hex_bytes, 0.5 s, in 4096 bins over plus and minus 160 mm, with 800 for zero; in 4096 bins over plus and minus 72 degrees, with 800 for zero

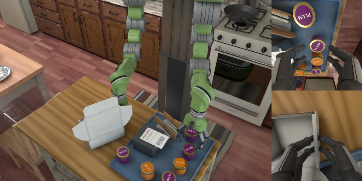R -132 945 848, -11 99 -2, 90 11 42, 4, tips 18 -10 146, 18 10 146, -18 11 147, -18 -9 146. L 201 893 656, -11 98 -14, 80 0 -60, 62, tips 18 40 147, 18 -39 147, -18 -39 147, -18 39 147. Base. Camera 1004, -3 67 75, 100 4 0

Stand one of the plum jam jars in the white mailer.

6647D17FD7DD837A4EFFF8008008008008008008008008008008008007E9817933800800800803800800800800800800800800800800800800800800800
